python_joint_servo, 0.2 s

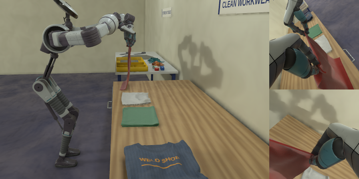R joints 120 53 -75 124 65 -92 69, 665 -162 1208, 5 0 -100, 100 -4 5, 0, tips 21 46 154, 26 64 155, 7 60 154. L joints 127 45 -87 102 122 -66 -33, 660 53 1210, -1 -4 -100, -3 100 -4, 0, tips 20 -49 154, 30 -69 155, 6 -66 156. Torso joints 465. Base. Camera 544 -2194 1417, 7 95 -29, 100 -8 0
right.servo_j([2.090, 0.927, -1.301, 2.157, 1.143, -1.604, 1.208])
right.gripper.move(0.000)
right.move_thumb(0.021, 0.046, 0.154)
right.move_index(0.026, 0.064, 0.155)
right.move_middle(0.007, 0.060, 0.154)
left.servo_j([2.220, 0.791, -1.525, 1.779, 2.130, -1.151, -0.579])
left.gripper.move(0.000)
left.move_thumb(0.020, -0.049, 0.154)
left.move_index(0.030, -0.069, 0.155)
left.move_middle(0.006, -0.066, 0.156)
torso.move(0.465)
base.move(0.000, 0.000, 0.000)

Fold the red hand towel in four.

right.servo_j([2.061, 0.916, -1.315, 2.117, 1.101, -1.567, 1.189])
right.move_thumb(0.024, 0.076, 0.143)
right.move_index(0.029, 0.043, 0.147)
right.move_middle(0.007, 0.052, 0.150)
left.servo_j([2.198, 0.766, -1.538, 1.725, 2.122, -1.145, -0.622])
left.move_thumb(0.025, -0.078, 0.142)
left.move_index(0.029, -0.052, 0.147)
left.move_middle(0.007, -0.055, 0.150)
